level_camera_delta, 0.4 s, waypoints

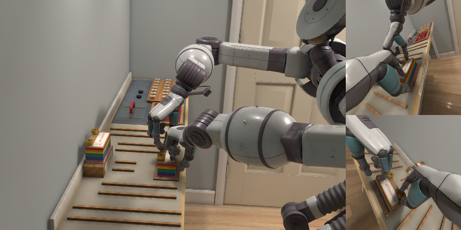R -7 603 1351, 1 100 -4, -85 -1 -53, 6, tips 13 39 153, 30 75 155, 9 55 87. L 40 612 1237, -12 96 26, 52 29 -81, 16, tips 22 -32 153, 23 -84 155, 9 -54 93. Base. Camera 681, 2 35 94, 100 -4 0

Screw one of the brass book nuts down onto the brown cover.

R500500500500500500502t511496500i494504500m500500500 L500504500499500499501t500500500i499500500m499500499 B500500500
